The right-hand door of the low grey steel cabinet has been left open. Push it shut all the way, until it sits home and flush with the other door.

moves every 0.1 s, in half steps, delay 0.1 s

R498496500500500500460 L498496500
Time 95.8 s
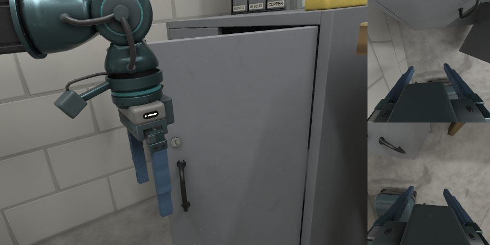C522 R482561333500600500548500412080e457498329 L458561475501600500547500412080e436498462

R500496506504498498460
R504496516510494494460
R508494530516488492500
R511492542520484490460
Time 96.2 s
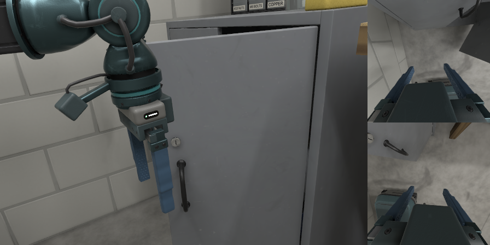C522 R483561337503600507552504414063e456498328 L458561475501600500547500412080e436498462

R513490548524482488460
R513486550526480486460
R511482552526480486466
R513480554524482486500
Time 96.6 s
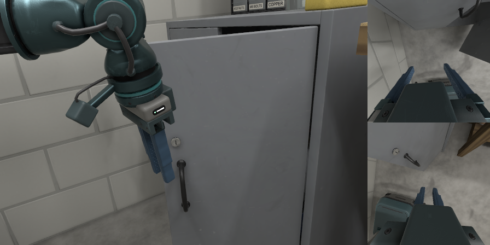C522 R485559346509597523562513423012e455498328 L458561475501600500547500412080e436498462

R513476556524482486500
R513474558526480486500
R513470560526480486500
R515468562526482488500
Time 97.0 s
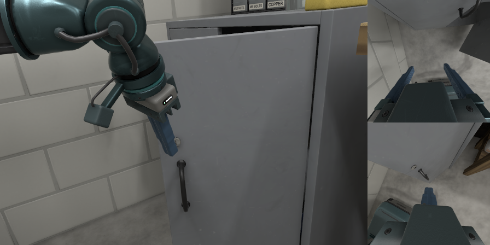C522 R489554360514589544575520437000e455498328 L458561475501600500547500412080e436498462

R513466560524482488500
R511466556522484488500
R509470548518486490500
R508476536514490492500
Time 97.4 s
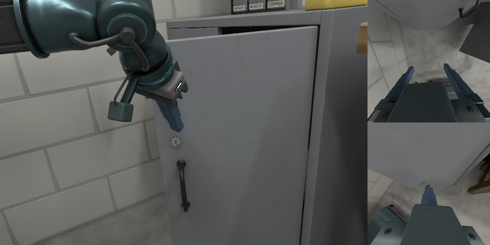C522 R491548372514579559584522450000e458498330 L458561475501600500547500412080e436498462

R504484522510494496500
R500490508
hold
hold
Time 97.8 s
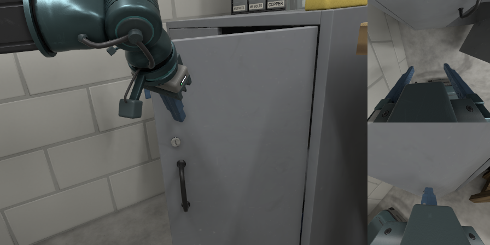C522 R492546374514577563585523453000e459498331 L458561475501600500547500412080e436498462

R498496500
hold
R498496502
R498496512
R498496524
R500498530
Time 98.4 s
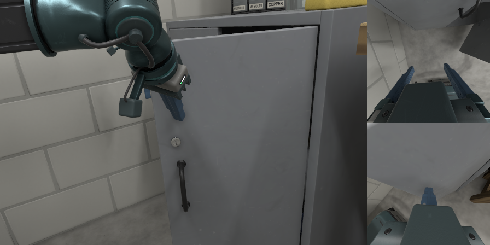C522 R492546377514576563585523453000e459498333 L458561475501600500547500412080e436498462

R500498532498504498500
R499496544498508496500
R499496556498512494500
R505496576498516492500
